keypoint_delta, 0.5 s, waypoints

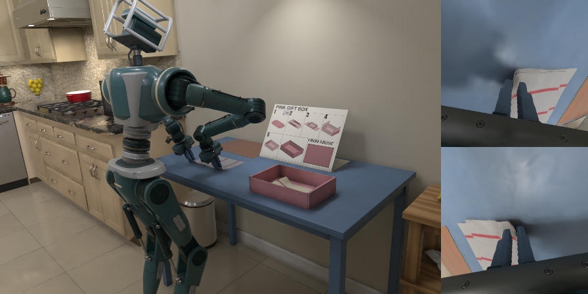R -47 547 1565, 31 89 33, -66 45 -61, 10. L -189 548 1715, 34 90 28, 64 -44 63, 11. Base. Camera 1374, -2 28 96, 100 7 0

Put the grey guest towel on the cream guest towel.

R494480495497508496468515469 L495480495494508496466514469 B500500500
